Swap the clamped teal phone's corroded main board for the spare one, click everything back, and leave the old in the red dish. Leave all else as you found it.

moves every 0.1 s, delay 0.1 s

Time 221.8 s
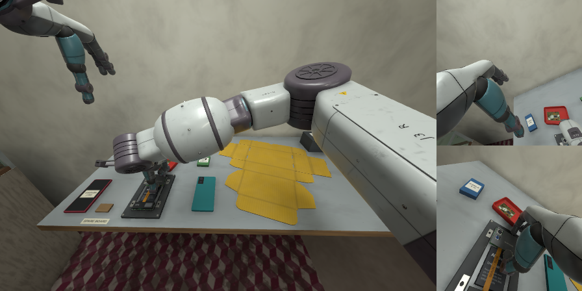C532 R442608355500600503504497600030t524523634i524593636m509554593e552520333 L419515355493594534513535407119t522514652i530370654m506370654e351548269

R501489497
R502484492499500500500
R504481487e506485497
R507478479499499500500e507482496
R509475472498499499500e510482496
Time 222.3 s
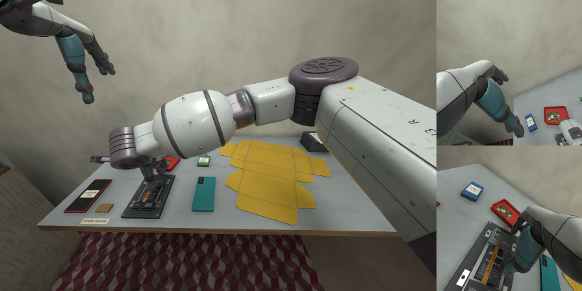C532 R443602352499600502504498600031t524523635i524593637m509554593e554517332 L419515355493594534513535407119t522514652i530370654m506370654e351548269

R509477472e508484496
R507482477
R504491487
R501497496
R500500500499500500500
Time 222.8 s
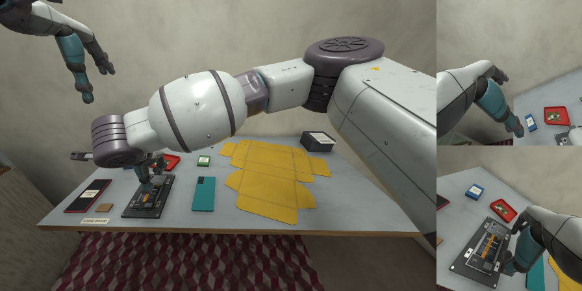C532 R447592340500600501503499600031t524523635i524593637m509554593e557509330 L419514355493594534513535407119t522514652i530370654m506370654e352548269

hold
Rt500501500
Rt517509503i500509503m499500507
Rt547532500i501534508m498514538
Rt561557486i506565496m496567561
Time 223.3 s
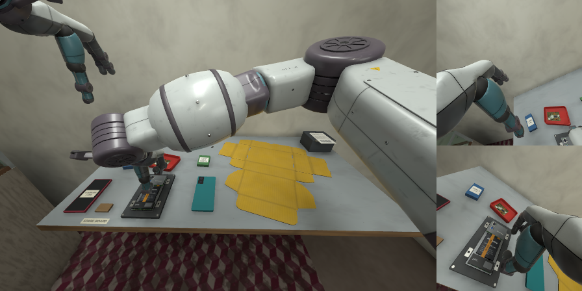C532 R447592340500600500503500600030t527524635i524595637m509554594e558509330 L419515355493594534513535407119t522514652i530370654m506370654e352548269

Rt547575467i509565485m498620535
Rt509577456i510548476m500620494
Rt487554464i508519487
Rt483527482i505507494m501516489
Rt492503501i498490511m500491507
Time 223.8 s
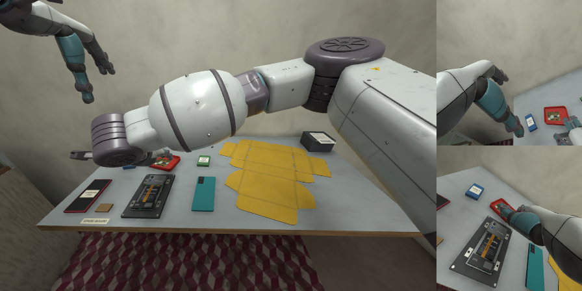C532 R447592340500600500503500600038t585620595i535673623m506683633e558509330 L419515355493594534513535407119t522514652i530370654m506370654e352548269

Rt496483513i490454530m499443525
Rt487465518i488414534m500392501
Rt473451512i493407520m502390462
Rt459445496i499429502m503428444
Ri502461494
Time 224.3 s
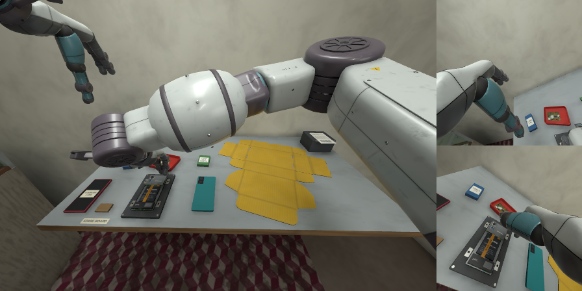C532 R447592340500600500503500600000t563596609i524597659m506578639e558509330 L419515355493594534513535407119t522514652i530370654m506370654e352548269

Rt480478492i501486497
Rt493495497m500498492
R500500502t498498499i500498499m500500494
R496504508t498498499
R492508517t498499499
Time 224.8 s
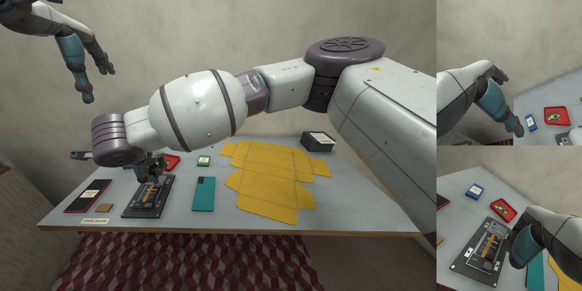C532 R447592340500600500503500600000t532556601i525562654m508554595e558509330 L419515355493594534513535407119t522514652i530370654m506370654e352548269

R488512525e490508502
R487514530
R488514527
R491512521
R495511512
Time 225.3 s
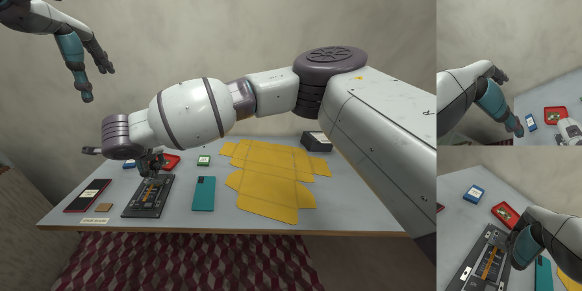C532 R442597352500600499503501600000t530555600i526560653m508554593e553514331 L419514355493594534513535407119t522514652i530370654m506370654e352547269

R497511506
R499509502
R499507501e499501500
R500508500e499500500
R500512499i499505502
